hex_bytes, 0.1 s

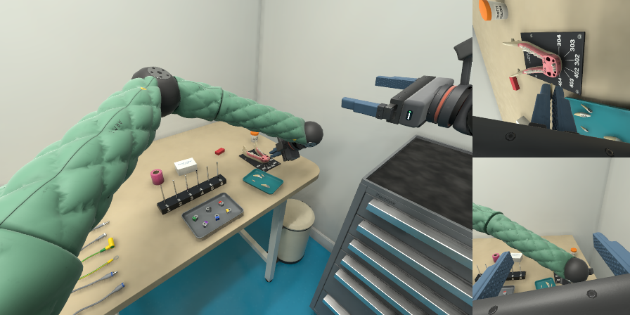R 276 130 453, -54 7 84, 81 -23 55, 110. L 155 479 758, -46 72 53, 21 66 -72, 5. Camera 1365, 0 55 84, 100 1 0

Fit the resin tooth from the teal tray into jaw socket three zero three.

8007FF80180080080000081E7C583F8007F49D2F0A
